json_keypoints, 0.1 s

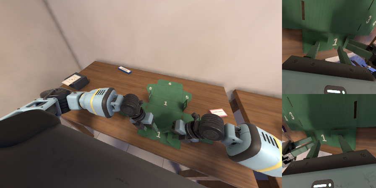R 387 -54 38, 0 51 -86, 1 -86 -51, 60. L 377 47 37, 0 -50 -87, 1 -87 50, 59. Base. Head 20 48. Camera 172 27 543, 63 23 -74, 34 -94 0
{"right": {"points": [387.4, -115.7, 141.4, 387.1, -19.9, 58.9, 387.6, -88.3, 18.0]}, "left": {"points": [376.8, 107.3, 141.4, 377.4, 13.0, 57.3, 376.5, 81.8, 17.7]}, "base": [0.0, 0.0, 0.000], "head": [0.349, 0.836]}

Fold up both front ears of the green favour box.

{"right": {"points": [387.8, -117.3, 144.0, 387.3, -21.2, 61.7, 387.6, -90.1, 20.4]}, "left": {"points": [377.1, 109.0, 142.5, 377.5, 14.2, 58.6, 376.4, 83.7, 18.5]}, "base": [0.0, -0.1, 0.000]}
